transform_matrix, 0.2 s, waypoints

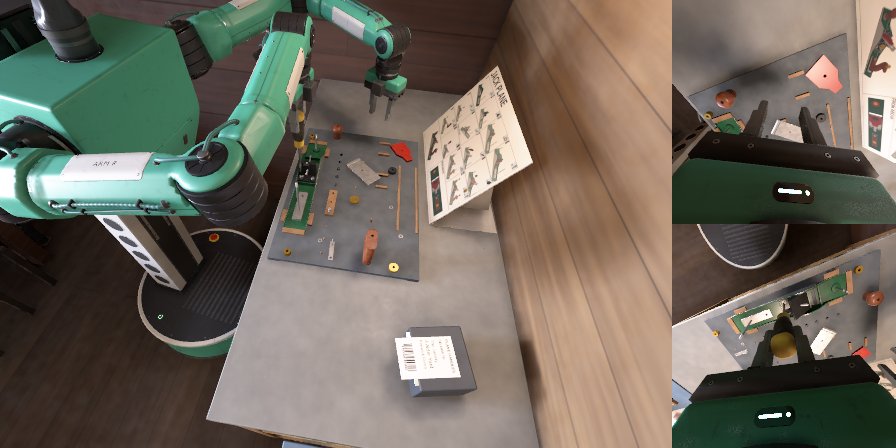R 416 179 226, 0 0 -100, 2 100 0, 28. L 585 424 144, 1 0 -100, 94 -35 1, 47. Base. Camera 694 -435 716, -15 57 -81, 95 31 4
right matrix: -1.000 0.017 -0.001 0.416 0.017 1.000 0.002 0.179 0.001 0.002 -1.000 0.226; gripper: 0.028
left matrix: 0.353 0.935 0.008 0.585 0.935 -0.353 0.002 0.424 0.005 0.007 -1.000 0.144; gripper: 0.047
base: 0.000 0.000 0.000

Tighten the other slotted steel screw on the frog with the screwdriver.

right matrix: -1.000 0.019 -0.003 0.416 0.019 1.000 -0.002 0.180 0.003 -0.002 -1.000 0.229; gripper: 0.000
